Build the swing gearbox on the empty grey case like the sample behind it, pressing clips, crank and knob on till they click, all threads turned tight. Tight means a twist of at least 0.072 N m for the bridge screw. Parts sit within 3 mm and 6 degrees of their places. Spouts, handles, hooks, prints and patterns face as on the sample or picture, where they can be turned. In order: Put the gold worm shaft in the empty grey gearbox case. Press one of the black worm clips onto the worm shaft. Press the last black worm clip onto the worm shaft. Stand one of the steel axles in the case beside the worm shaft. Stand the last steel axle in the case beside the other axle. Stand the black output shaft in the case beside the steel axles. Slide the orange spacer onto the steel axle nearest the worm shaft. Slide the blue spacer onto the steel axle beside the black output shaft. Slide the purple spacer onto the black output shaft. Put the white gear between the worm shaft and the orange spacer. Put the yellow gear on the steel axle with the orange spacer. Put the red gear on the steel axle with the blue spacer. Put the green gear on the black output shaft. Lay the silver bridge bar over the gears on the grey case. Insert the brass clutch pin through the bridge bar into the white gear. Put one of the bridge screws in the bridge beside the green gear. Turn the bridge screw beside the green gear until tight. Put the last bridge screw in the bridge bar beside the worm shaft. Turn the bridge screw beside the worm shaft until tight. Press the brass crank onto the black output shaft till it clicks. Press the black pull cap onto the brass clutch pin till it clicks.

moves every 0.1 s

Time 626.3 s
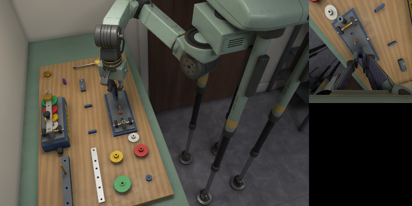C548 R468670417500600500403500524009e484627504

R500501499
R501503499
R501505500
R500505500
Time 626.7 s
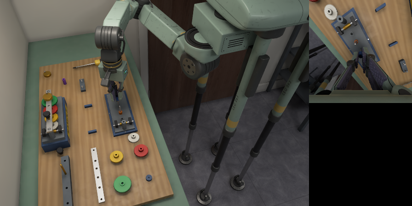C548 R469671417500600500403500524009e484628504

R500506500
R500506500
R500504500
hold
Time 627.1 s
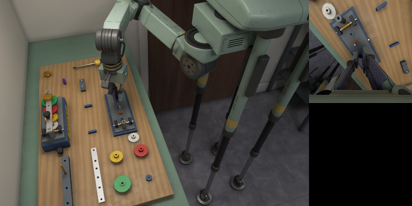C548 R468674417500600500403500524009e484629505

hold
R500504500
R500509500
R500515500
R500518500
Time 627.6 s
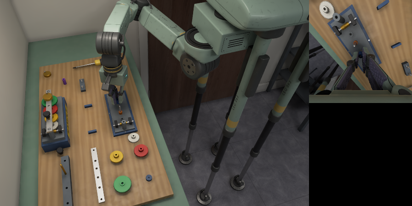C548 R468677417500600500403500524009e483631505

R500516500
R500511500500499501500
R500506500
R500503500500500500510
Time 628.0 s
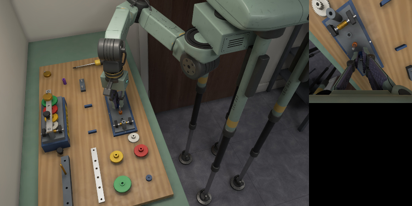C548 R469682417500600500403500523009e483633505

R500501500500500500509
R500500500500500500500
hold
R500499500
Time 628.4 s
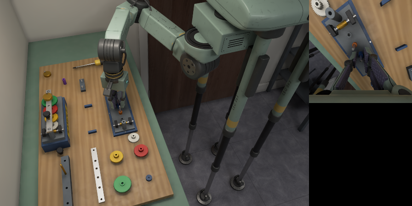C548 R468682417500600500403500523019e483633505

R500494500
R500486500
R500475500
R500467500
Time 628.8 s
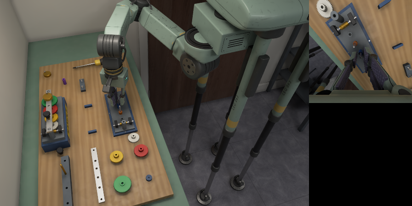C548 R468677417500600500403500523019e484630505

R499470501
R496479502500500500506
R487489507e509486503
R477496513e512488506
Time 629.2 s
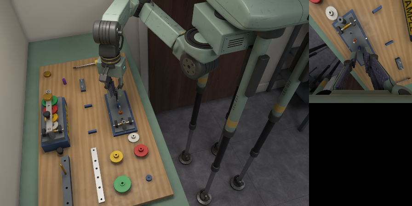C548 R466667418500600500403500523024e486625505

R465500522e510498508
R455501527
R448501531
R446501532e504495501
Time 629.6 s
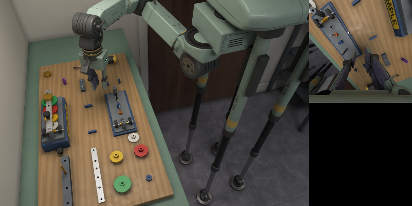C548 R449667428500600499403500523025e488626507

R445500533e503490498
R445500533
R445507532
R445515532
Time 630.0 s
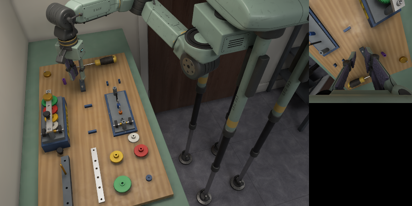C548 R429667440500600499403501523025e487625506

R451523529
R460527524
R470524517
R482516510
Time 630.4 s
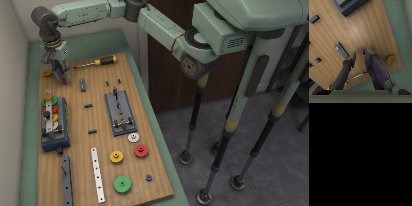C548 R408677452501600499403501523025e481631503

R492508504
hold
hold
hold
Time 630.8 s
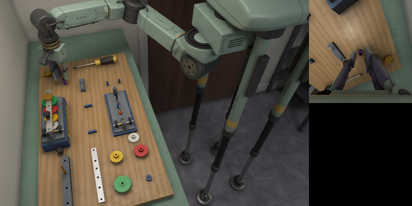C548 R406679453500600500403500523025e481632503

R500505501
R500510502
R500513501
R500511500
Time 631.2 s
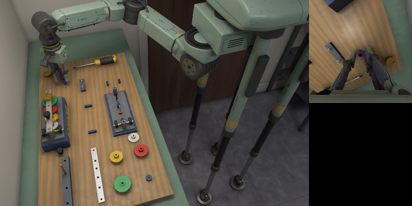C548 R406682453499600500403499523025e481634503

R500507500
R500503500500501500476
R500501500
hold
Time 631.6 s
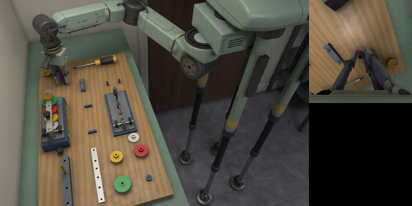C548 R406685453500600500403500524019e481635504

hold
hold
hold
hold
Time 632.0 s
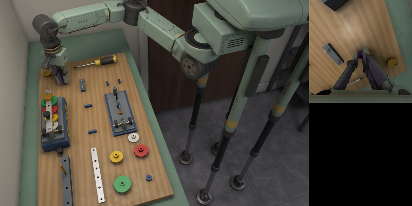C548 R406685453500600500403500524010e481635504

hold
R500499500
R500494500
R500486500
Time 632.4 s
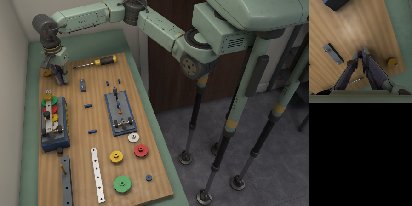C548 R406684453500600500403500524009e481634503

R505473498500499500500
R513463494
R525462488500498499500
R536467483500497499500
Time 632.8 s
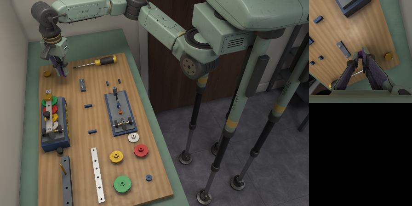C548 R412670451499600500402499522009e483627504

R546478478500496499500
R555488474500495499500
R558497472500495499500
R557500472500495499500
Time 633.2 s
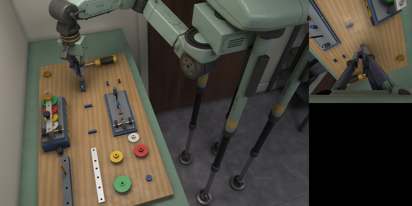C548 R433664441499600500401499516009e491623508

R557500473499495499500
R557500473499495499500
R552501475499495499500
R542502479500496498500
